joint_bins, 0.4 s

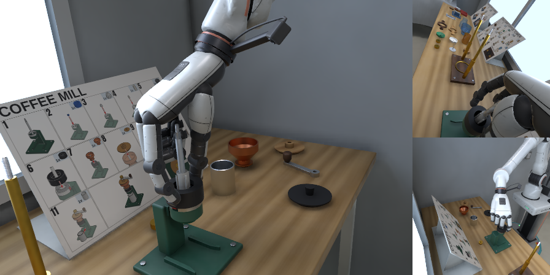R joints -14 19 111 40 46 -98, 559 258 930, -7 4 -100, 44 90 0, 17, tips -6 41 177, 46 96 178, 9 63 100, -14 58 89, -31 58 79. Torso joints 507. Base. Camera 230 577 1168, 62 -70 -35, -77 -64 -8

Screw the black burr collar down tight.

128 128 128 128 128 128 31 138 123 127 119 133 128 128 128 128 128 128 128 128 128 128 128 128 128 128
